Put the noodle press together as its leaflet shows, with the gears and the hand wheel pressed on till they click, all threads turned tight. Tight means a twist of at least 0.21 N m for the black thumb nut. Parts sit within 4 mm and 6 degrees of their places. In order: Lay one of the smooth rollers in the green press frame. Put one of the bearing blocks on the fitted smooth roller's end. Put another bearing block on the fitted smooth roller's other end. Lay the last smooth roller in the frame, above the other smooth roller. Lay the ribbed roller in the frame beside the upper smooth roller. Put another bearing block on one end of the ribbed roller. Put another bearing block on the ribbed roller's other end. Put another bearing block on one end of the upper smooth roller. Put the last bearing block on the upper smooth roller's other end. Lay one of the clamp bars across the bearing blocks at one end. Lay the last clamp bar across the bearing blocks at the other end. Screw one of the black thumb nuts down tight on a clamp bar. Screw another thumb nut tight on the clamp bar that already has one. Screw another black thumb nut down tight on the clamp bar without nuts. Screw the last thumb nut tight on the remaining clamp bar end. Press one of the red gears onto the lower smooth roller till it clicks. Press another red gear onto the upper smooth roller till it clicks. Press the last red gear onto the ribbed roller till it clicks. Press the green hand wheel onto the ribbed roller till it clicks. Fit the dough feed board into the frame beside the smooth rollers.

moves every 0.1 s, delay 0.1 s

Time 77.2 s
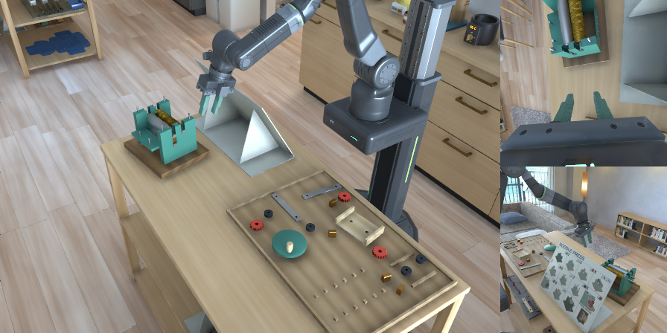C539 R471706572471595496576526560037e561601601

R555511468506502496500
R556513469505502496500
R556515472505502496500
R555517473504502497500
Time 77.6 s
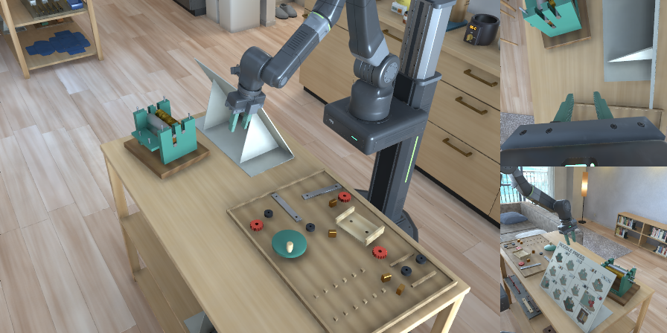C539 R492711560476597505579517560037e571599594

R555519474503502497500
R556521475503501497500
R556522476503501497500
R556523477503501497500
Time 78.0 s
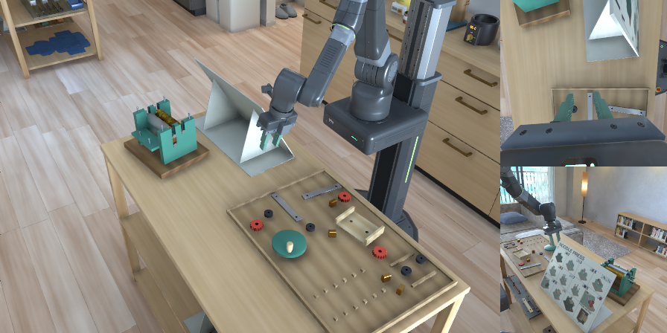C539 R519720547480597513581509558037e579599585

R555524478502501497500
R555525478501501497500
R554526479501501498500
R554526480502501498500
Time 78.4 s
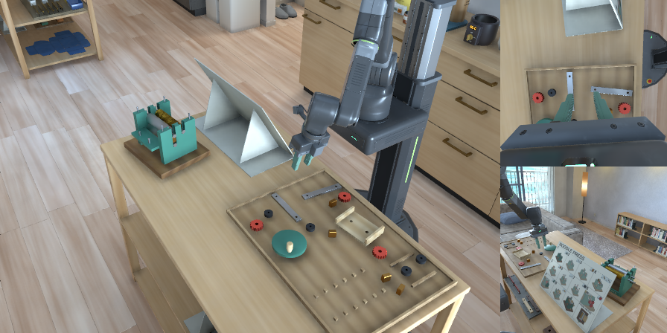C539 R543731537483597516582504557037e587602575

R552524481502501498500
R548523482501501498500
R537519486
R526515491500500498500
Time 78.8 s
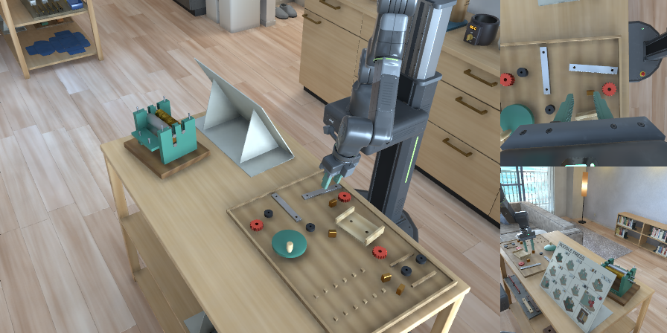C539 R565742529485597520583501556037e597608564

R512512497
R503510501
R499505502
hold
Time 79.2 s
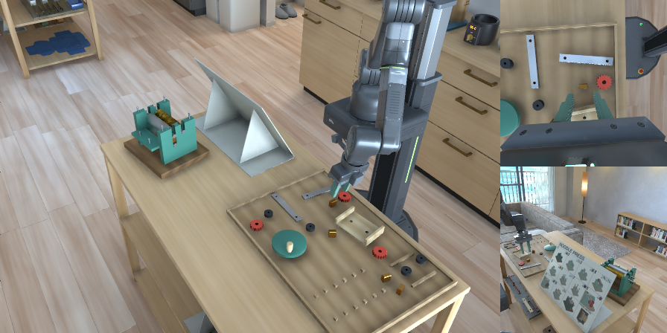C539 R570747527486597520583500556037e600611559

R500500501
hold
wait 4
R499499502
R498499502
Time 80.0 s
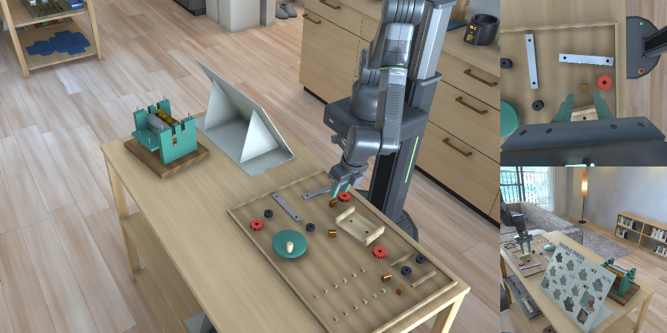C539 R569747527486597520583500556037e600612559

hold
hold
hold
R499510504
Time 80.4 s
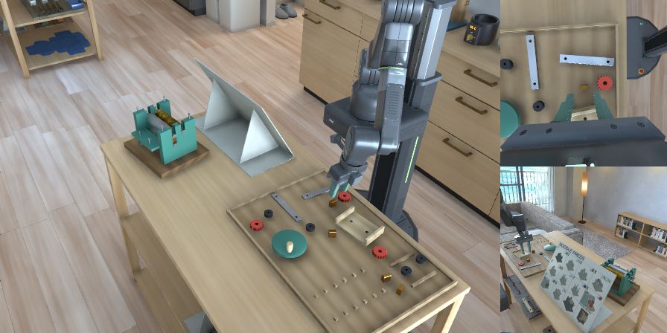C539 R569747527486597520583500556037e599612559

R497521506501501500500
R496525506
R497523505
R498518505
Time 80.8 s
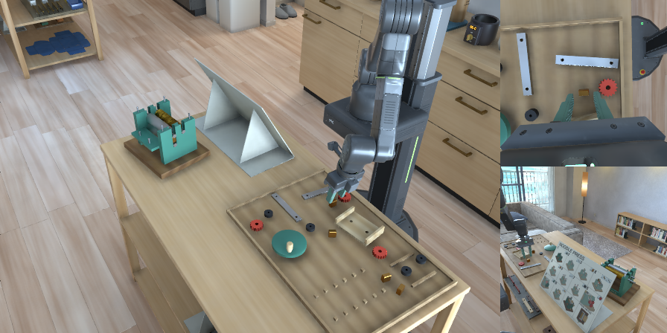C539 R568756529487597521583499555037e598616554

R499512504
R499506503
hold
R500499501
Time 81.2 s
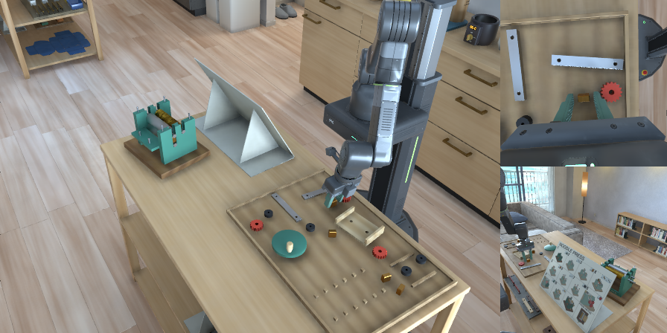C539 R567760530487597521583500555037e596620551

R501499501499500500471
hold
R500499501500500500500
hold
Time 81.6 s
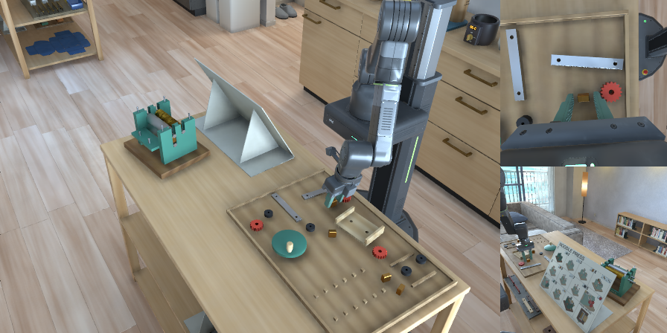C539 R567760530487597520583500555036e597620551

hold
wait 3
R494491502
R485483504
R469478507498499499500
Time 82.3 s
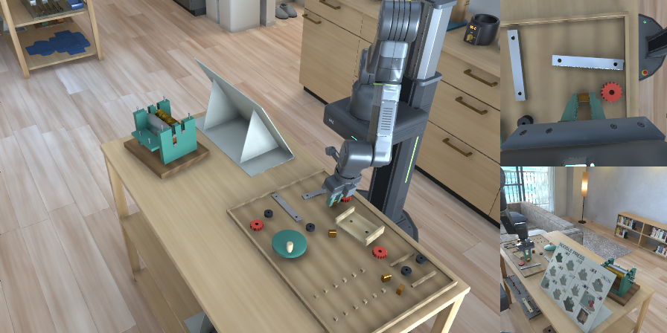C539 R566759530487597521583500555021e596619552

R455478510
R447477512498499499500
R444477512498499499500
R443478513498499499500
